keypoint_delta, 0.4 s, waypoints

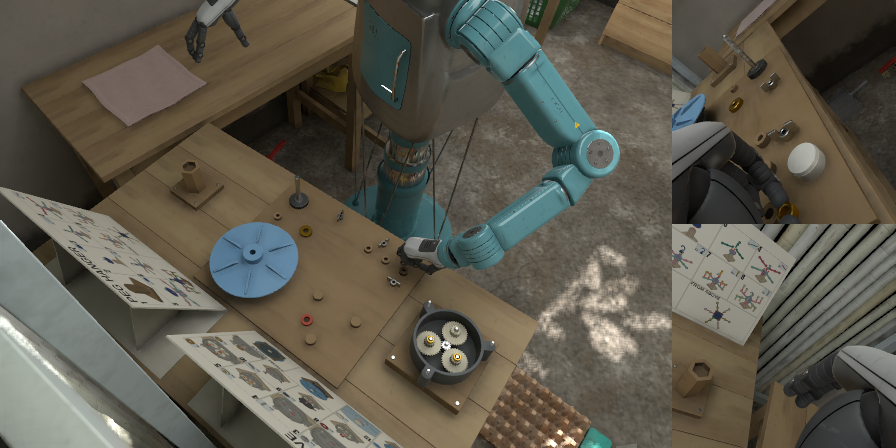R -260 662 973, 0 100 0, -88 0 -47, 96, tips 15 -12 123, 21 106 124, 4 106 125. L 191 953 564, -4 100 2, 89 4 -46, 2, tips 18 -34 106, 18 -58 108, 7 -44 66. Camera 973, 1 81 58, 100 -1 0

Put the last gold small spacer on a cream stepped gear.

R500500500500501500500501500 L519448440495499501505500500t500497499i501504499m500499496
